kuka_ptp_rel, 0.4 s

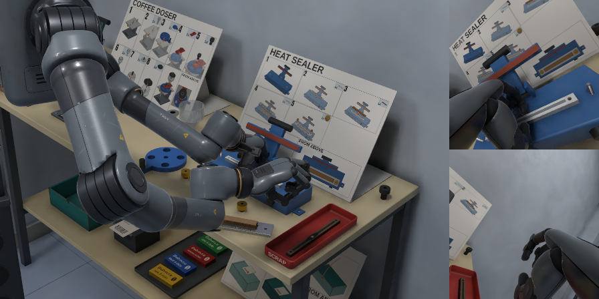R joints -5 58 -44 101 -70 -49 127, 521 -289 167, 70 -11 -71, 70 -10 71, 11, tips 17 27 107, 26 65 109, 6 44 75, -13 41 66. L joints 26 1 -59 61 -22 -80 104, 553 -7 48, 12 6 -99, -82 -56 -13, 6, tips 17 -29 107, 25 -58 110, 6 -45 63, -14 -42 56. Torso joints 796. Base. Camera -170 -1378 1001, 37 79 -50, 91 -41 2

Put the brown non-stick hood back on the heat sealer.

R: PTP_REL {A1 0.73, A2 -0.22, A3 -0.82, A4 -0.48, A5 -0.03, A6 1.62, A7 -0.65}
R: GRIP(10.8)
L: PTP_REL {A1 -0.60, A2 0.44, A3 0.29, A4 2.42, A5 -0.29, A6 -1.50, A7 -0.93}
L: GRIP(5.2)
L: SET_thumb({thumb_x -0.2, thumb_y -1.9, thumb_z 0.1})
L: SET_index({index_x 0.2, index_y -1.8, index_z -1.0})
